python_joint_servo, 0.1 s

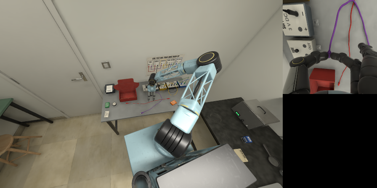R joints 58 71 53 114 89 -45 65, 644 -162 87, 11 0 -99, -97 24 -11, 4, tips 0 -16 159, 30 96 176, 0 11 161, -30 96 176. Torso joints 682. Camera 9 178 1024, 56 -20 -80, -34 -94 0
arm.servo_j([1.016, 1.237, 0.922, 1.985, 1.546, -0.782, 1.139])
arm.gripper.move(0.004)
arm.move_thumb(0.000, -0.016, 0.159)
arm.move_index(0.030, 0.096, 0.176)
arm.move_middle(0.000, 0.011, 0.161)
arm.move_ring(-0.030, 0.096, 0.176)
torso.move(0.682)

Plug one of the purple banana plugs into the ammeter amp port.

arm.servo_j([0.928, 1.180, 0.863, 1.997, 1.422, -0.867, 1.324])
arm.gripper.move(0.000)
arm.move_thumb(0.000, 0.001, 0.148)
arm.move_index(0.030, 0.096, 0.175)
arm.move_middle(0.000, -0.015, 0.143)
arm.move_ring(-0.030, 0.098, 0.175)
